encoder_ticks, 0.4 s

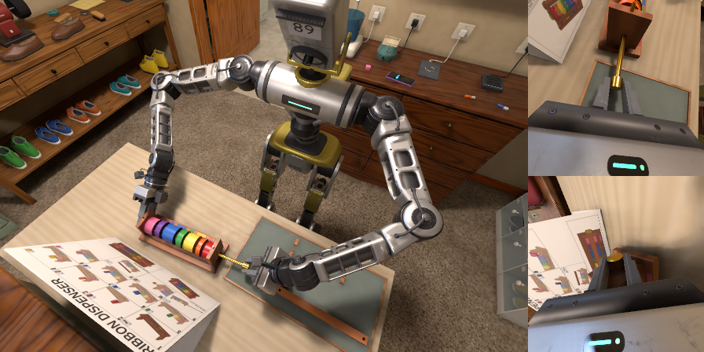R joints 51 69 -73 104 -150 36 147, 546 -329 49, 77 7 -64, -63 -6 -77, 27. L joints 75 36 -94 80 -61 45 -59, 515 46 52, 6 -71 -71, -100 -9 0, 21. Torso joints 446. Base. Camera 688 178 799, -53 -27 -81, -47 88 1
2633,2828,1212,3234,336,2458,3722,27,2902,2453,983,2959,1353,2561,1372,21,446,0,0,2048

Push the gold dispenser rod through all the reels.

2633,2828,1212,3235,336,2459,3722,18,2908,2375,974,2924,1330,2536,1421,12,446,0,0,2048
